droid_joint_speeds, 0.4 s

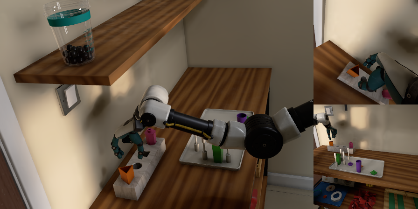R joints 57 -9 56 -11 -74 8, 710 -157 142, 2 0 -100, 100 -6 2, 52, tips 15 13 125, 24 80 125, 6 81 125, -10 40 66, -21 39 59. Torso joints 371. Base. Camera 330 637 758, 28 -84 -46, -96 -25 -14

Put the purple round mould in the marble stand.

[-0.40, 0.43, 0.94, 0.81, -0.57, -0.72, 0.45, 0.000, 0.000, 0.000, 0.000, 0.000, 0.000, 0.000, 0.000, 0.000, 0.000, 0.000, 0.000, 0.000, 0.000, 0.000, 0.000, 0.000, 0.000, 0.000]
